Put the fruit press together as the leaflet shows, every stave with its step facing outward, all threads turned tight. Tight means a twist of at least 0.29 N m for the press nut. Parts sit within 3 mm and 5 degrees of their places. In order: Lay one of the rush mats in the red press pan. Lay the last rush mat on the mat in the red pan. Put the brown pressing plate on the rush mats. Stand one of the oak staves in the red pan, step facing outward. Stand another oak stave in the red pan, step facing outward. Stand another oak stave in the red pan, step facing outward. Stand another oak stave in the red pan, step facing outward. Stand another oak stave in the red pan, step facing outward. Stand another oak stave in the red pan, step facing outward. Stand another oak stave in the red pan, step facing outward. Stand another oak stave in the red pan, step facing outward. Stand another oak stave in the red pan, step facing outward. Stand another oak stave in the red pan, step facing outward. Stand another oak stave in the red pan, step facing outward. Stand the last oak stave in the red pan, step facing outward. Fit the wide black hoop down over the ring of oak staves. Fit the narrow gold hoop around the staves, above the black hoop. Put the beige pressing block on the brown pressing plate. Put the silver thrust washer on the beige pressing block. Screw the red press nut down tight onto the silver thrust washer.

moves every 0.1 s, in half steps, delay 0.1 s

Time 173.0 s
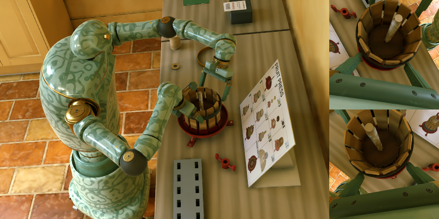C548 R481837546528591529574498433110e434800466 L505837571468589467427499568110e465793633

R509516509 L486518485
R507536510 L484540486493500504500
R509548509 L484552486
R509550509 L486554485
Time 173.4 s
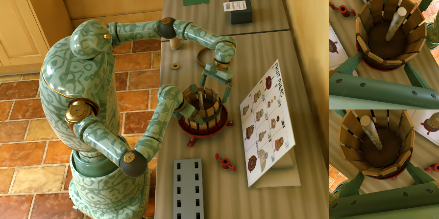C548 R481842546528591529574498433110e434802465 L505842571468588466426499568110e466795634

R507542510 L486546485
R507530510 L486534485
R507514510 L486518485
hold
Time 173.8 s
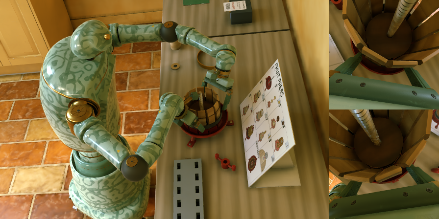C548 R481852546528591529574498433110e433807465 L505852571468588466426499568110e466801635

hold
R497496499502500499500 L497500499498500501500
R488498488500500500500 L511500513500500500500
R483496484 L519494520
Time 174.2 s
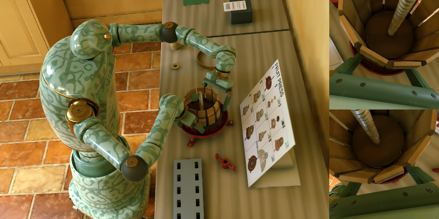C548 R481852546528591529574498433110e433807465 L505853571467588466427499568110e466801635

R483486484 L515480517
R484466486 L512462516
R483446484498500501500 L513448522501500497460
R477438476496500504500 L512452539504500496460
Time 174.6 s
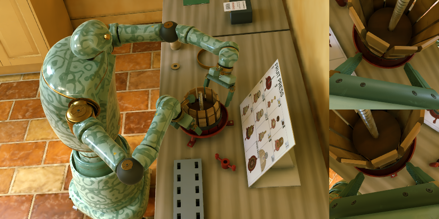C548 R477848541528591529574498433110e428804461 L509847575468588466427499568110e466797634

R468438462493500508500 L513468558505502493460
R453440441490500512500 L518486587510504488460
R437442422485500514500 L525500615514504484462
R424446410482500518500 L528510629515506481500
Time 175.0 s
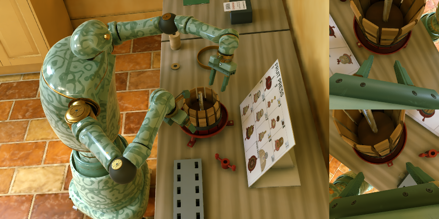C548 R470835531523595523574498433110e420797456 L512842590473592472428500569030e466792648

R422452405481500520500 L528516633517506480500
R421458403481500520500 L530520633519506480500
R421464403481500520500 L531524630521506479500
R427474411482500518500 L530530628519506480500
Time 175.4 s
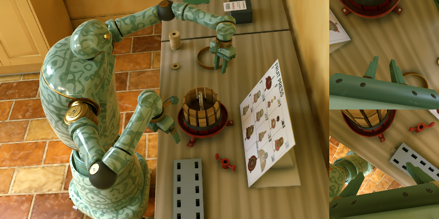C548 R456826512512599511574498432110e408793450 L517845616485597484431501572031e463790662

R438486424487500513500 L528534624518506482500
R455504444490500512500 L523540605515504486500
R471516463493500508500 L517544579513502489500
R486514480 L510548547508502494500
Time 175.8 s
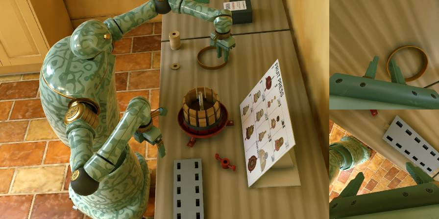C548 R443823495502600501574499433110e393795446 L522854644498600498434500575031e458792677

R495506494 L506546521
L501530506
hold
hold
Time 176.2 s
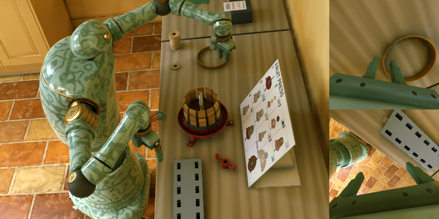C548 R442825493501600499574499433110e393795446 L523862648499600501434499575031e459796678

hold
L500524500499500498500
L499544498
L497534499
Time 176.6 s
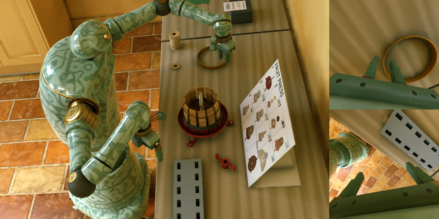C548 R442825493501600499574499433110e393795446 L523864648500600501434499576031e459797678

L500510500499500498470
R497498499
L498498501
hold
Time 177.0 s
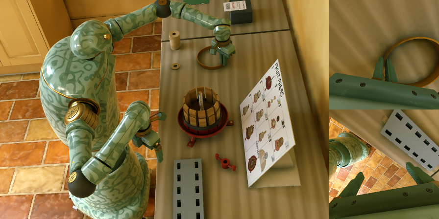C548 R442825493501600499574499433110e393795446 L523869648501600500434500575003e459799678

L498494501
L498472501500496500500
L499444498500490500500
L498410496501480502500
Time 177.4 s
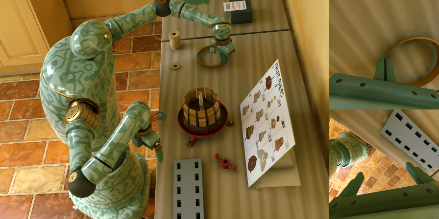C548 R443825493501600499574499433110e393795446 L523865648501600500433501574003e458798679

L497388495501470502500
L495378485501460502500
L490382471501456502500
L488388453503454501500
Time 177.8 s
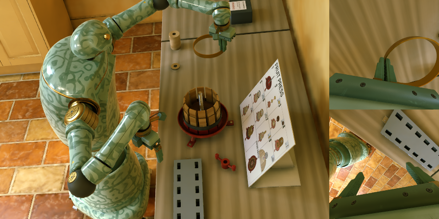C548 R442825493501600499574499433110e393795446 L523842646500600500416500555003e457787677

L484398436502452499500
L478414419500448500500
L474428406500446500500
L473446395500448500500
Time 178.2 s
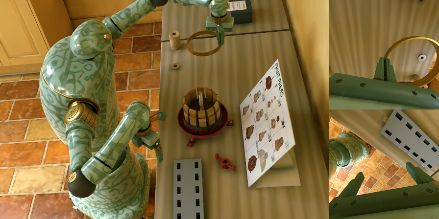C548 R442825493501600499574499433110e393795446 L519819628501600501401501514003e458774665

L472460389500448500500
L472470384499446503500
L471474383498448501500
L469482384500452500500
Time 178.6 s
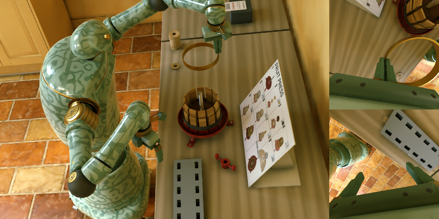C548 R442825493501600499574499433110e393795446 L515813606500600501402500478003e459771652

L470488385500454500500
L472500389500458500500
L475514399498464501500
L480530423498470501500
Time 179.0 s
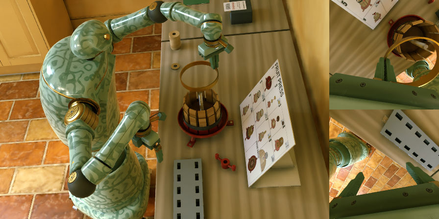C548 R442825493501600499574499433110e393795446 L509812578501600501417501444003e458772627

L485544447498478501500
L493552472498486501500
L497550490498492501500
L499530498
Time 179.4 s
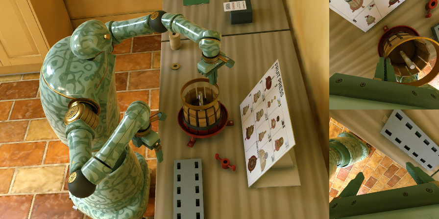C548 R442825493501600499574499433110e393795446 L508822571501600501424501435003e459777623

hold
hold
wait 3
L497498504
hold
